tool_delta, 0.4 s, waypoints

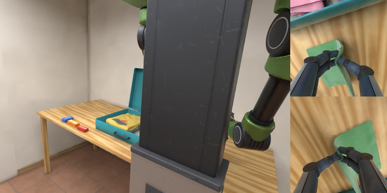R 527 512 959, -2 100 -3, -79 -3 -61, 0, tips 0 -4 140, 12 7 144, -12 7 144. L 337 512 1089, -2 100 -3, 83 3 56, 0, tips 0 3 140, 12 -7 144, -12 -7 144. Base. Camera 636, 1 23 97, 100 -6 0

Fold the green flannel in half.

R489459540503499500500t500518489i500481490m500482491 L517541540497502500500t500481488i500516492m500517492 B500500500
